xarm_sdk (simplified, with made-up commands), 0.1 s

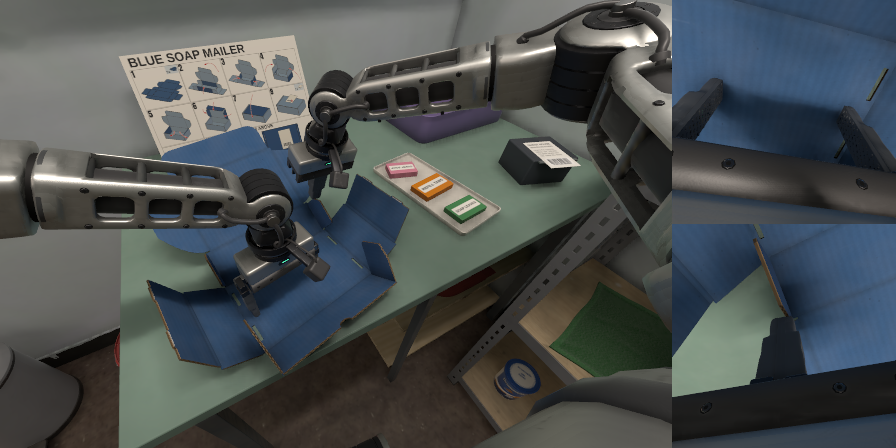R 547 -139 90, 26 11 -96, -18 98 7, 0. L 395 -32 15, 0 0 -100, -33 94 0, 109. Base. Head -20 46. Camera 114 -27 451, 66 -24 -71, -34 -94 0
right.set_servo_cartesian([547.5, -139.0, 89.8, 176.1, 15.7, -170.6])
right.set_gripper_position(0)
left.set_servo_cartesian([394.8, -32.1, 14.7, 179.9, 0.2, -160.8])
left.set_gripper_position(842)
base.move(0.0, 0.0, 0.0)
head.move(-20.0, 45.7)

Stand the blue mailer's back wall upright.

right.set_servo_cartesian([526.7, -148.1, 88.5, 174.5, 17.9, -176.6])
right.set_gripper_position(2)
left.set_servo_cartesian([393.9, -30.2, -0.3, 178.2, 0.0, -160.7])
left.set_gripper_position(850)
head.move(-19.9, 45.7)
